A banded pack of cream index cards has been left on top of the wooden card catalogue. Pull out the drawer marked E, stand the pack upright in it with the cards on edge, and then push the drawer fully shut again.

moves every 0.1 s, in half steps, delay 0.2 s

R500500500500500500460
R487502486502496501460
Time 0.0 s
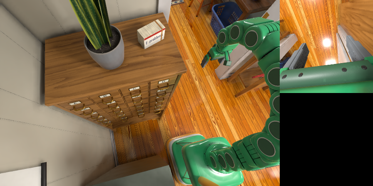C569 R592685366500600500403500476094e605598302

R468502461506488500460
R449502439511482499460
R438502426513478498467
R432504420513476498500
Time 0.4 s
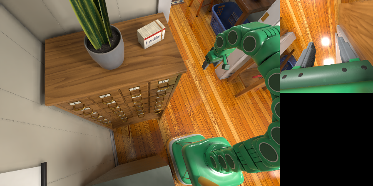C569 R588686361500600503405501470050e603597297

R430500419513474498500
R430502419513474500500
R427502421513474500500
R425502422511474497500
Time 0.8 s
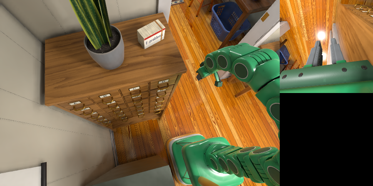C569 R573687344501599514412507454024e596595277

R420500423509472496500
R423502430507472496500
R425502436504474495500e474502455
R427500443502476492500e477500470
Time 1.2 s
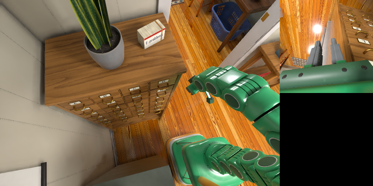C569 R557687326499597523423514438024e590594258

R426500447502474492500e478500481
R423500449502474492500e479500492
R421500450500472492500e474498503
R419500449498472491500e464500508
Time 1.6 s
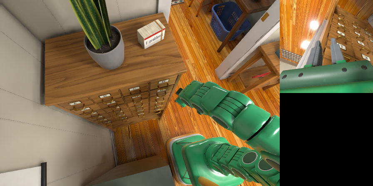C569 R542688313500597526437520425024e584595249

R416500451497472489500e452502509
R414500452496470486500e442504512
R409500455496468484500e430506511
R404500457498468487500
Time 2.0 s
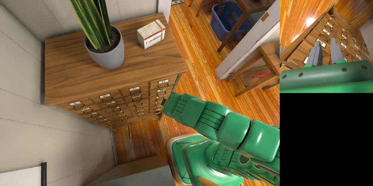C569 R524688302503597526456524414024e576595249

R404502459500470487500
R396500465503470488500
R395500467507472492500
R391502473510472495500
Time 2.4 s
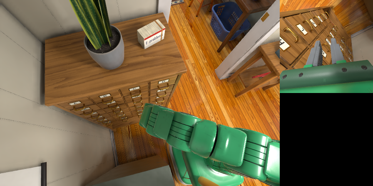C569 R504688292508596527480528406024e559597249

R392502479513474498500
R389500482516476501500
R387500486520478504500
R386498492523478507500
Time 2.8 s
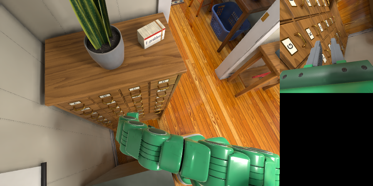C569 R481688286506593536500536407024e540602242

R384498497524478509500
R383498501528480512500
R382498503529482515500
R384496506531482515500
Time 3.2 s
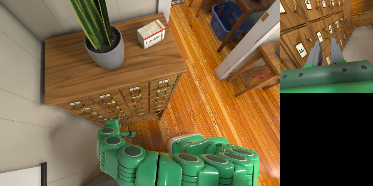C569 R456688283495586551512551415024e525611233

R386494506530482517500
R391496504528482517500
R407498504525484514500
R427496506520488510500
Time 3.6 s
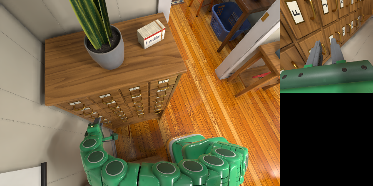C569 R431687283480572566516569430024e512623226

R451498504512492508500
R476498503
hold
hold
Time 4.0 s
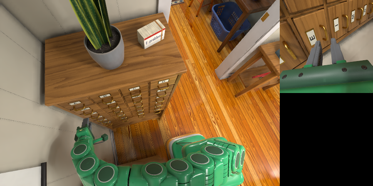C569 R418687282470562572516578440024e505632224

hold
hold
R496518522
R490538543
R490544549
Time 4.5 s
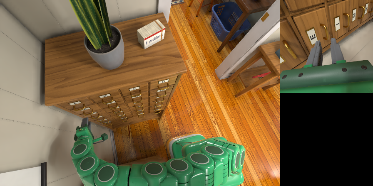C569 R417687283470562572516578440024e505633225

R489538545502502501500
R489532538
R489526530500500500500
R493514517
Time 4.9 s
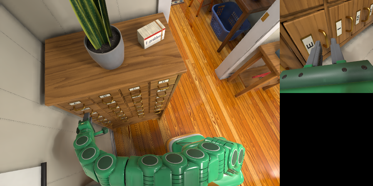C569 R415695292470561573515579440024e501638231

hold
hold
hold
R499500502500498500476
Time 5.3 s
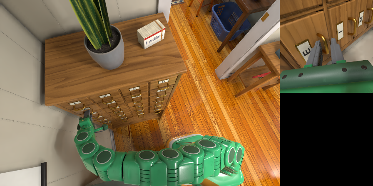C569 R413698296471561573515579440024e499640234

hold
hold
hold
hold
hold
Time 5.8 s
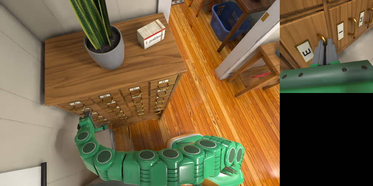C569 R413698296470561573516579440008e499640234

R504500487e501490488
R509500461
R515500434
R519500422
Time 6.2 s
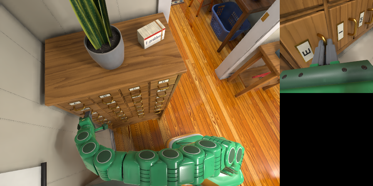C569 R414698295470561573517579441008e499639231

R520500416
R521500414
R521500414
R521500414
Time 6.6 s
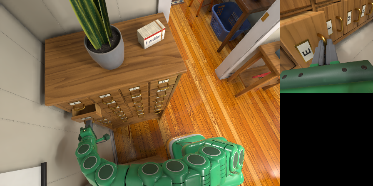C569 R417698281470561573516579441008e503638222

R521500414
R520500418
R517500428
R515500442
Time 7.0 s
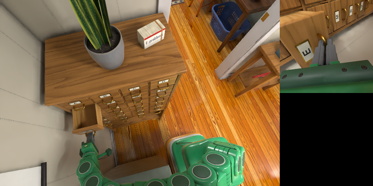C569 R421698264470561573516579441008e507638210

R509500461
R506500481
hold
hold
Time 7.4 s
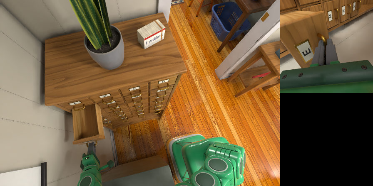C569 R424698253470561573517579441008e510638202

R509484476498504501540
R518468459497504503540
R528446469492508506540
R532432491485514508540
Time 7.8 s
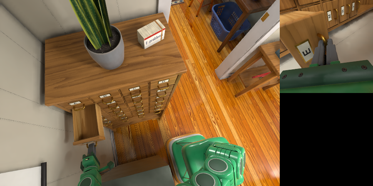C569 R425697251470562573516579440016e511637201

R536418504478518510540
R540410514476520512535
R542408521476522512500
R542408521475522514500
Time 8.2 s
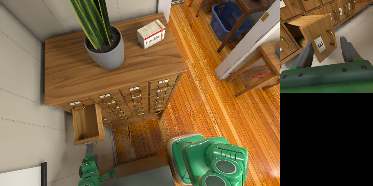C569 R431683247473567569506573432073e518626201

R541408522476522512500
R541406524476520512500
R545412532476516510500
R546414541479512508500
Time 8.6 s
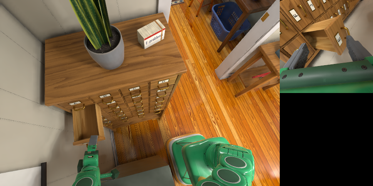C569 R440663252476577559488558420094e525611211

R547420547484508506500
R549428554486504504500
R551436563487500502500
R551442567489494501500
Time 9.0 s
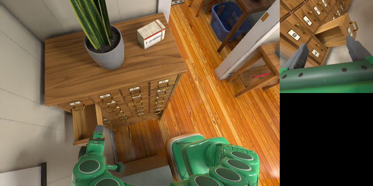C569 R450644260476584548478544413094e533599222

R552448571494490500500
R555454576496488499500
R554460580497484497500
R553464584497482497500
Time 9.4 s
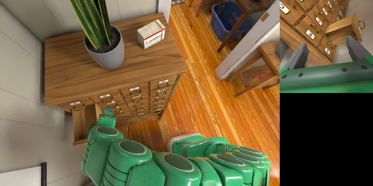C569 R461631275473587540480536409094e543591235

R551466583499482498500
R551466583499482498500
R552466586498482501500
R548468585497484503500
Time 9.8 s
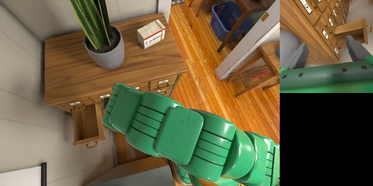C569 R473622296469589534495534406094e555585252

R548472587496486507500
R547478589495486509500
R547482589492486512500
R543484590492486514500
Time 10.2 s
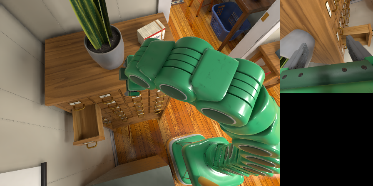C569 R482616312464589528504531405094e561584264

R542488591491488518500
R540494591488488521500
R540500593486490525500e532542591
R535502594486492527500e526548591
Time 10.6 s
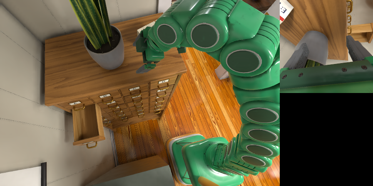C569 R491613332452586517511526404094e570586281

R534506597483492530500e530552598
R533504593482494532500e536552598
R527508581480496532500e538552592
R526508576482496532500e541556589
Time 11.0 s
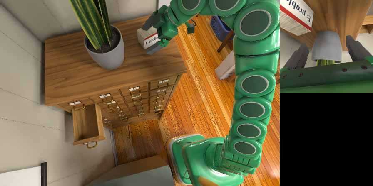C569 R499613352435576504514516402094e576596302

R523508571483496530500e536556583
R519508564484496527500e532554576
R518506551488498521500e529542558
R512506537491498516500e521530542
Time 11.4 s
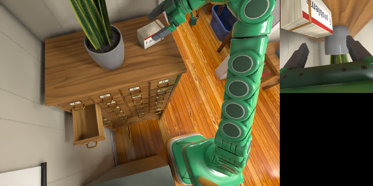C569 R504615369420559491515506401094e583608321

R505500518e515514521
R502500507497500503500e507504506
Re501500498
hold
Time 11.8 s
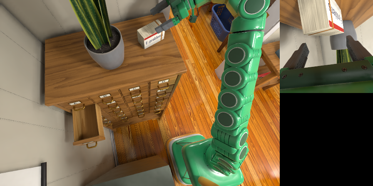C569 R507616378414549486516501401094e587614331

R497502497
R489516495502498494500e497490497
R482530491504494487500e490484497
R478536489503494484500e488482499
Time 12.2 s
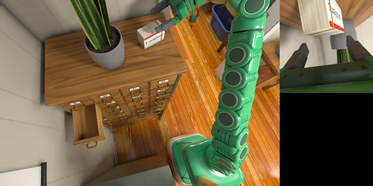C569 R507617378414548486516500401094e587614331

R478538491502496486500e486486498
R481534494501496490500e484494497
R484526497502498492500
R492516500
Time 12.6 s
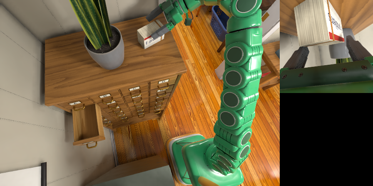C569 R501625375420558484520500402094e584611330

R496506499501498498500
R501500498
hold
R500498500
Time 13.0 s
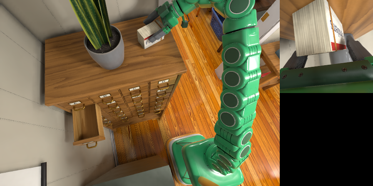C569 R500628375422560483521500402094e583611330

hold
R500500500500500500460
R500500500500500500460
R500500500500500500460
R500500500500502500490
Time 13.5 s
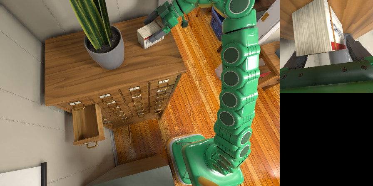C569 R500628375422560483521500402089e583611331

R500500500500502500460
R500500500500500500490
R500500500500500500490
R500500500500500500490
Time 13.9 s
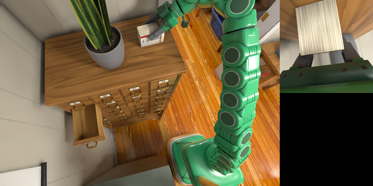C569 R500628375422560483521500402065e583611330

R498490491
R498474472500498500500
R493464446498496499500
R487468417494492498500
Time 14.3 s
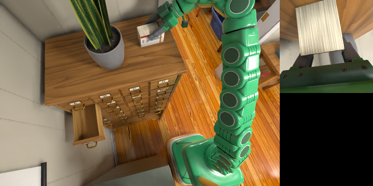C569 R500627374422560483521500402065e583610329

R479476400492490498500
R478480396492490498500
R479480394492490498500
R478482396492490500500
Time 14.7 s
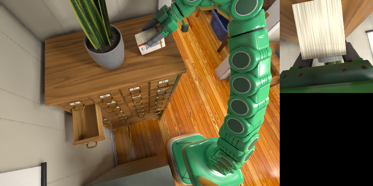C569 R497621358423560478526496403064e584603320

R476482395492490500500
R474484397492490498500
R469490397494492498500
R463494400496492499500
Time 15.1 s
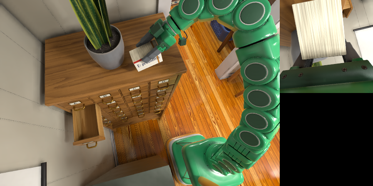C569 R492618335426559469532491406064e585596306

R453506405496494499500
R445512411498496499500
R441522418
R433530429500500500500
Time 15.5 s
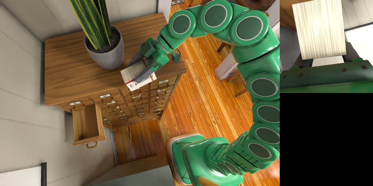C569 R484617314428559463537487408064e583591294

R427538437502502501500
R422548446504504501500
R421550456504506501500
R418554466506508502500
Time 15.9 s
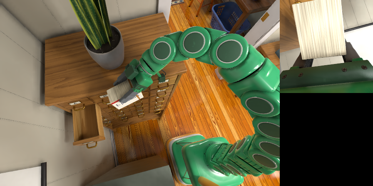C569 R470624297428559463537487408064e575591284

R418560468508510502500
R417560470508510502500
R416560473506508502500
R416560473506508502500
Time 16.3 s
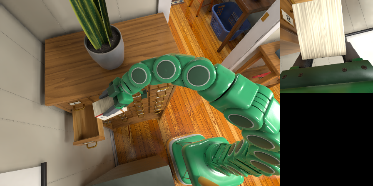C569 R453636288426560469532492406064e563594276

R417562472506508502500
R418560474508510502500
R421556477506508502500
R426552476504504501500
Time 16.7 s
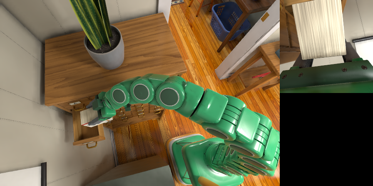C569 R435649282424560476527496404064e549600270

R434546483
R450534485
R469520491
hold
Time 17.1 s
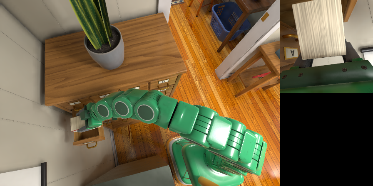C569 R419662276422560481523500403064e533608266

hold
hold
R498498499500500508500
R496498499499500518500
